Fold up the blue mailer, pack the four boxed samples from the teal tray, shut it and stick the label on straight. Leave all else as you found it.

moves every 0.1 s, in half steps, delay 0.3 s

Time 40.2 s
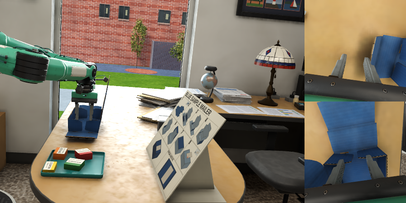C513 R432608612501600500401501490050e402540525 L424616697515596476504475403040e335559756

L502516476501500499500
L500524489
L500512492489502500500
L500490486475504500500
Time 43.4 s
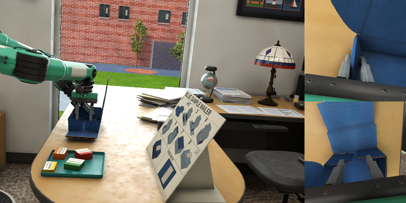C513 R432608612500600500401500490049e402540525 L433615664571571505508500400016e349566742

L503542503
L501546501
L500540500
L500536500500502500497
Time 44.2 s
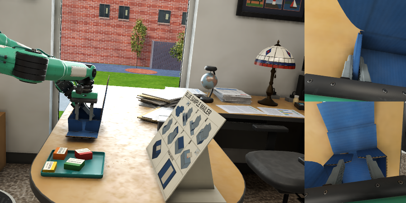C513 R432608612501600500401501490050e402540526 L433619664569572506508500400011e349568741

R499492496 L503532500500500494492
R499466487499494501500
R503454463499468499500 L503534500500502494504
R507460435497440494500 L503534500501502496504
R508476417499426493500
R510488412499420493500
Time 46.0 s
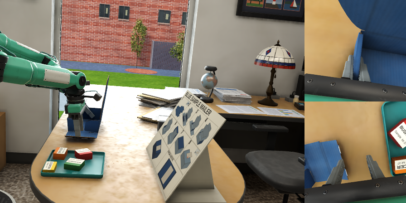C513 R437611568513599506508505400051e383536488 L433619664568573506508500400009e349567741

hold
R500500500
hold
R500512503500500500489
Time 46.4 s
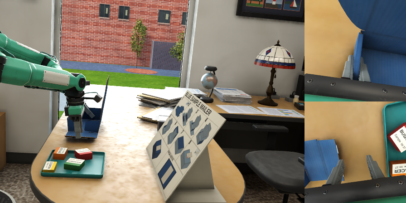C513 R437611568513599506510505401051e383536488 L433619664568573506508500400009e349567741

R498534507
R497548508
R497544511
R498528518506500500500
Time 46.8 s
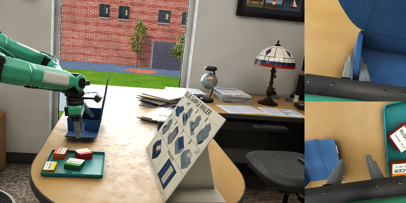C513 R437613569513599506510505401040e383537489 L433619664568573506508500400009e349567741

R498506527514498500500
R498490532523496500500
R499480537527496502500
R498480544525496503500
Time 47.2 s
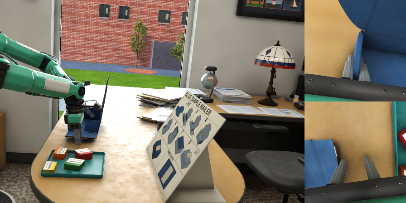C513 R436620572513599508510507401040e384541490 L433619664568573506508500400009e349567741

R496484551521496502500
R495494549514498503500
R495500544507498502500
R497510531 L503532500
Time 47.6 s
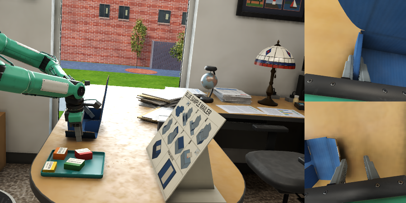C513 R436616578511596526512524404040e382542488 L433619664568573506508500400009e349567741

R498522516497500500500
R500520508503500500500
R501502510517498503500
R501482516528496503500
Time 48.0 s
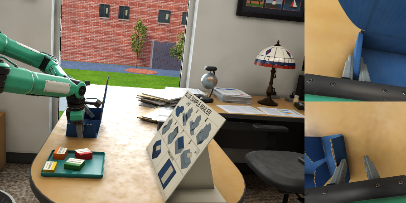C513 R435617586511595530513529405040e385544492 L433619664568573506508500400009e349567741

R500468525532496502500
R499462537532496502500e489506489
R498464547531496503500e496506496
R498468552525496503500
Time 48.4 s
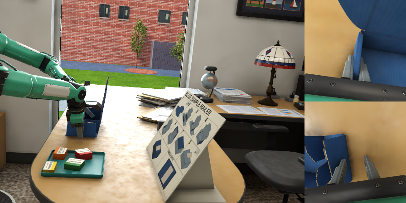C513 R435616588508590542514541410040e381546488 L433619664568573506508500400009e349567741

R498474558518498502500
R496482562
R496492562504500499500
R495500558496500499500
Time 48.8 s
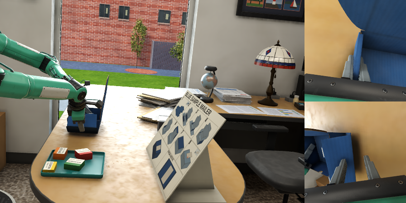C513 R434609598505580560516558420040e382548489 L433619664568573506508500400009e349567741

R495510547486502500500
R495516535473502498500
R495522524459504498500
R498522516449508491500
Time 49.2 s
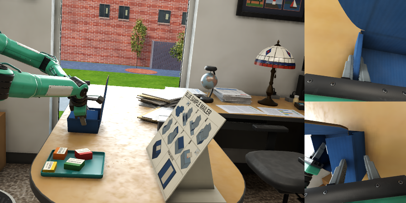C513 R434607610506580560516559421040e388548498 L433619664568573506508500400009e349567741

R504522507445510478500e547454583
R513522499450512460500
R521522493461514437500
R527522491476514426500
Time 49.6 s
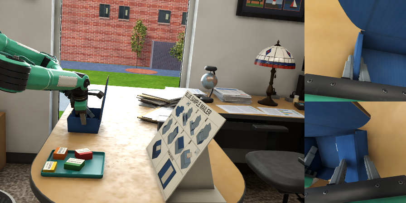C513 R433610615512593534514533407040e397541512 L433619664568573506508500400009e349567741

R528518489487512423500
R523512492495508441500
R510506496499504470500
hold
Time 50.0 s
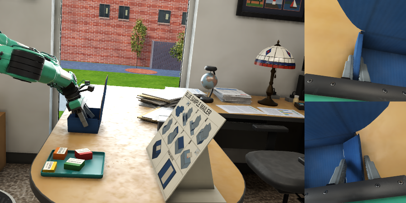C513 R437614614554583509512503401041e401541522 L433619664568573505508500400009e349567741

hold
R503504494500500500466
R503504492
R503506492
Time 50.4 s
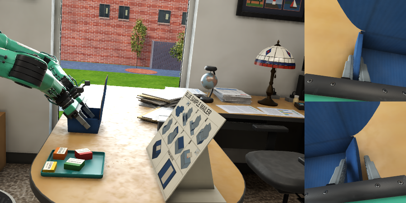C513 R439615613570571507509500400041e401543523 L433619664568573505508500400009e349567741

R503506489
R501516496
R503528497
R503540500
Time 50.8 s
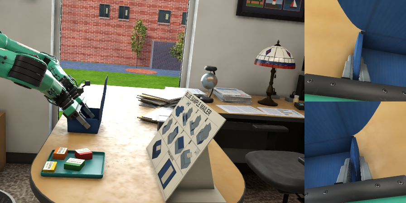C513 R439616613570571507509501400016e401544522 L433619664568573505507500400009e350567741

R501548501
R501546501
R500542503
hold
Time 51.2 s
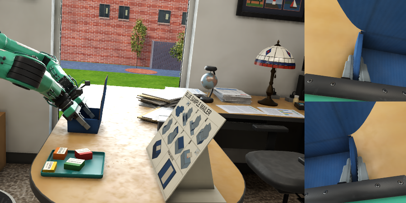C513 R439617612571570506508500400010e401545523 L433619664568573505507500400009e350567741

R503536503
R504536504501496496500
hold
R504536504
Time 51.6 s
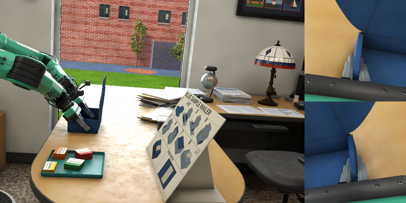C513 R439619612569572505508499400010e401545523 L433619664568573505507500400009e350567741

hold
hold
R504534501497496494522 L503530506507498493523
R504532499490496493500 L501530507513498493500
R504534496485496493500 L501530510517498495500
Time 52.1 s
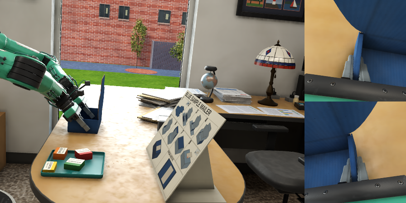C513 R439619612569573505508499400010e401545523 L433619664568573505507500400009e350567741

R506532494482498490500 L501532510518498493500
R507532493482500490500 L503532511520500492500
R507532493483500488500 L503530509518500493500
L503530509513498493500
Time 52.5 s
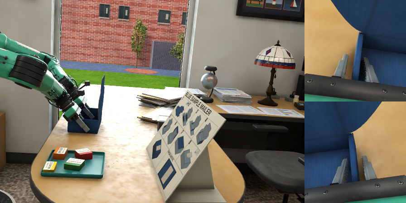C513 R438619611568573501510492401032e402544526 L433619665567573511507508401032e352567739

R507532496492502489500 L503532506509498492500
R507532496 L503530506
R507528496 L501526504
R506504500504502490500 L503504500494498491500e494502506
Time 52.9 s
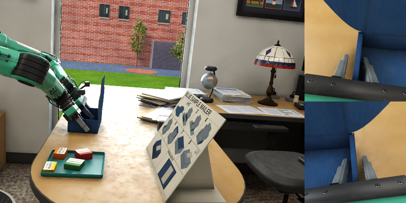C513 R439619611568573496511484402032e402543528 L433620666567572517506517402032e353566738

R504476501514502492500 L500474497486498491500
R493440504518504496500 L489438494482498495500
R472414505520502503500 L472414491480498503500
R452416502514502512500 L453418489484498510500e494464523
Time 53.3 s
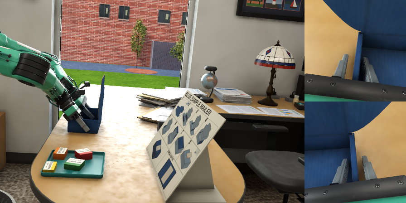C513 R439619611568573497511486402032e402542526 L433619665567573515507514401032e352565739

R446438499508502517500 L448438492490498515500
R455460499503500517500 L456458492494500517500
R466472497500500514500 L465474495496500515500
R479486498500500508500 L480486497
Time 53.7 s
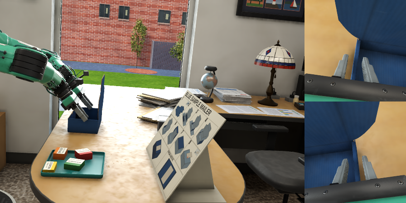C513 R432603611564577504510498400032e401535519 L426604664564577507508502400032e351559744

hold
R497500500
hold
L497500500
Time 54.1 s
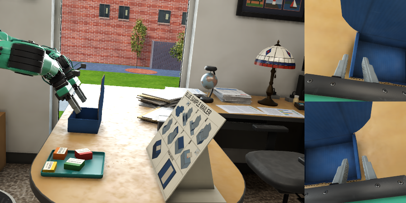C513 R427598611557582505510500400032e400532518 L420598663557582505508500400032e351557745

hold
R497498483500500503540 L496496515500500506500
R498496455500500506540 L491490545500500514500
R500498422500502508532 L485482576498500521500e460464547
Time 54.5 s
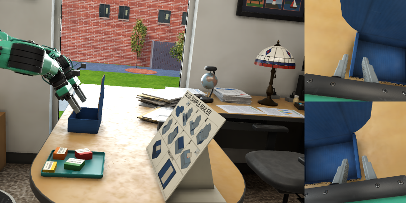C513 R427598611557582505510499400032e400532518 L420599663557582505508500400032e351557745

R500502397500502514500 L479476596497500528500
R499510381500502517500 L477474603497500531500
R499514373498502518500e431492394 L479478596498502530500
R499518373497500517500e427492404 L483482580498502524500
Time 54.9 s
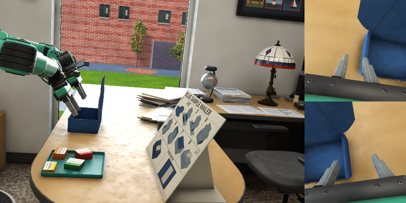C513 R427598597552586504509500400075e394530504 L418595677545589504508500400032e343550753

R501516374498500516500e422494411 L485484562498500518500
R499518376498502516500 L489490541500500511500
R499518378497502517500
R499516387498502516500 L497498503501500501500
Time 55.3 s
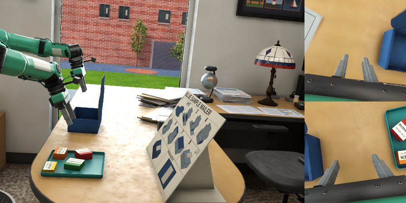C513 R427602570541591503509500400075e378529482 L414592694528596501507499400032e334545760

R500512400500502514500
R498510421500502511500
R500506439497500508500
R499504462497500506500
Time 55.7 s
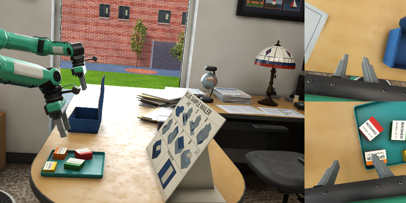C513 R428605547530595502507500400075e362529469 L413591696526597502507500400032e333544761

R499500482
hold
hold
hold
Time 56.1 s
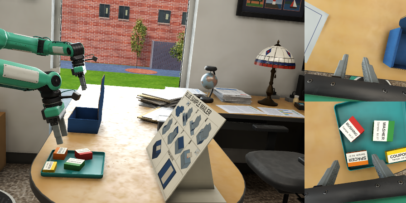C513 R428606537526597502507500400075e357530466 L413591696526597502507500400032e333544761

hold
hold
L499500501
R499498501 L497500503
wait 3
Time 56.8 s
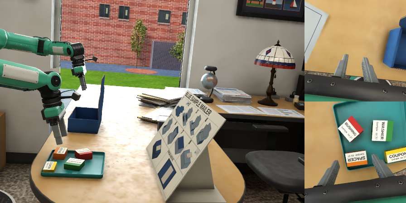C513 R428606537526597501507499400075e357530466 L413591696526597502507500400032e333544761

R494526500
R492552500500502500500
R493560498
R497546500
R497526500
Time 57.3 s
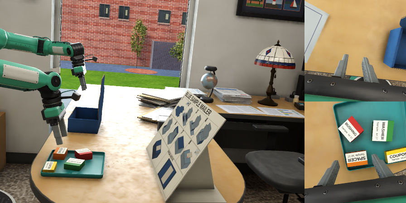C513 R427610538526597501507499400075e358531466 L413591697526597502507500400032e333544761

hold
hold
hold
R499500501500500500474
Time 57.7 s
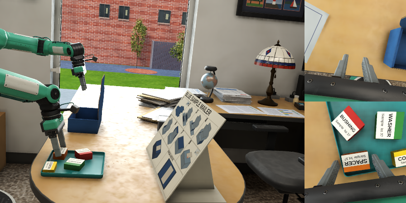C513 R427618537526597501506499400075e359533467 L413591697526597502507500400032e333544761

R499502501
Re507492502
R499494499
R499468499
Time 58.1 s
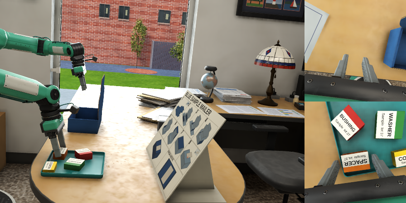C513 R427618537526597501506499400060e360533467 L413591697526597502507500400032e333544761

R499438504
R498418530
R498420561
R498444596
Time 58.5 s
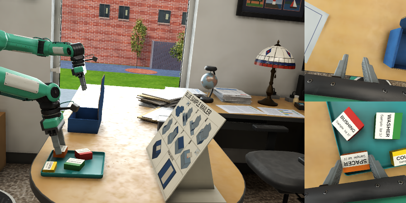C513 R427613538526597501506499400059e359531467 L413591696526597502507500400032e333545761

R498472619
R495488627e596490582
R495488627501498499500e592490589
R495486627e586492595
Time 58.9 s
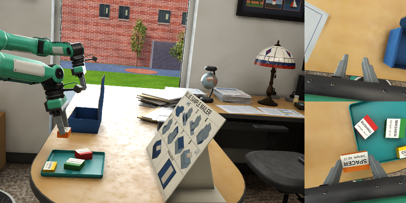C513 R427601555526597501506499400059e370528475 L413591697526597502507500400032e333545761

R495490627e582494602
R497492626
R498490627
R497496626
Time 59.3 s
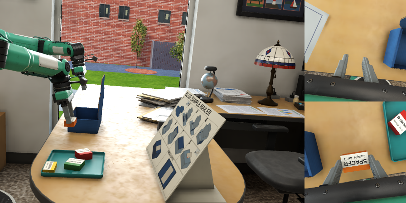C513 R426599582526597501507499400059e388526494 L413591697526597502507500400032e333544761

R497498620500498500500
R497500606
R497500589
R496500568
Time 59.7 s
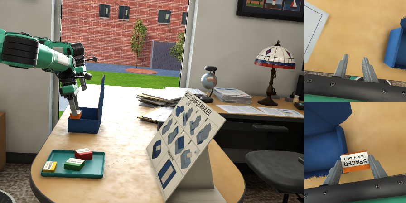C513 R425598609526597501507499400059e400526518 L413591697526597502507500400032e333544761

R498500549
R498498524
R498498507
hold
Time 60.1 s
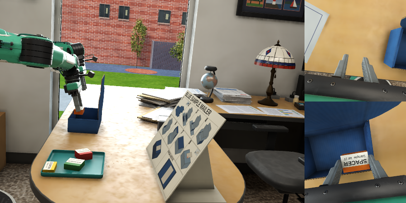C513 R425599625526597501508499400059e404528533 L413591697526597502507500400032e333544761

hold
hold
hold
R499496496
R500496494
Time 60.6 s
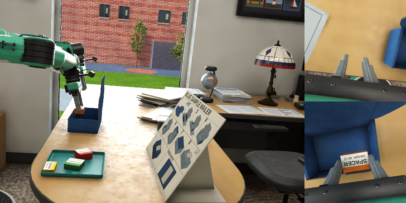C513 R425599626526597501508499400059e404528534 L413591697526597502507500400032e333544761

R499498496
hold
hold
R500524503
R501554507e504524518
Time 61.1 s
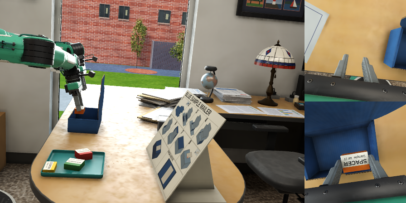C513 R425599625526597501508499400059e404528533 L413591697526597502507500400032e333544761

R501572504e503534517
R500572500
R497560497
R496546499
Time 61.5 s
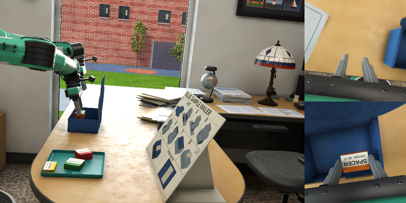C513 R426611626526597501508499400059e405532536 L413591697526597502507500400032e333545761

R499522499
hold
hold
R499500499500500500518
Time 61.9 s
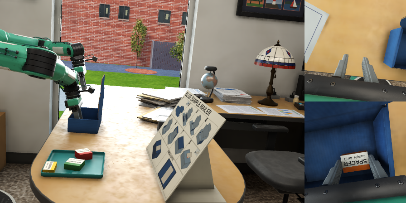C513 R426619626526597501508499400059e405538537 L413591697526597502507500400032e333544761

R499498499
hold
R499490499
R499466499
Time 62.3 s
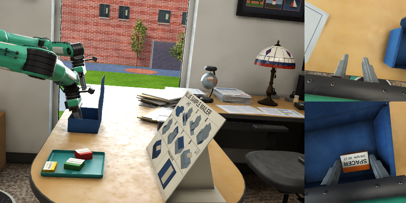C513 R426619626526597501508499400077e405538537 L413591697526597502507500400032e333545761

R499438493
R499416476
R499410450
R499436412
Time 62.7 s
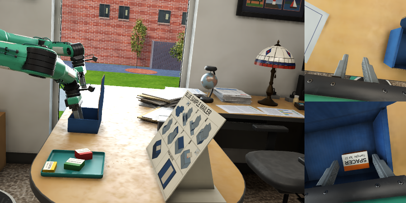C513 R426612626526597501508499400077e405534536 L413591697526597502507500400032e333544761

R498470383500498500500
R499494367
R501500366
R499504367500498500500
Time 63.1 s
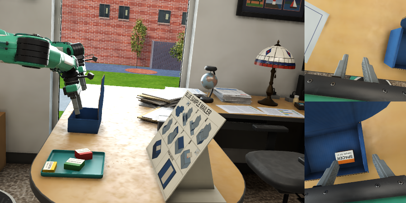C513 R426599610526596502508499400077e400527519 L413591697526597502507500400032e333544761

R498508368e428500389
R498510368e424498398
R499510370
R499510370499498501500
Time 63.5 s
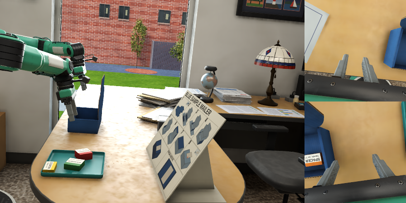C513 R426600582526596503510500400077e387527493 L413591697526597502507500400032e333545761

R499512370
R499508370500498500500
R499508370
R499508370
